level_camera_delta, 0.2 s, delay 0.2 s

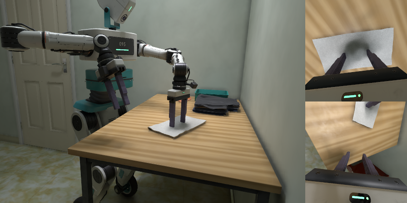R -121 190 783, 34 91 -25, 73 -42 -54, 51. L 129 318 954, 0 100 0, -65 0 -76, 85. Base. Camera 1120, 0 22 98, 100 -2 0

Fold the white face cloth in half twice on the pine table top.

R500500500 L500504500 B500500500
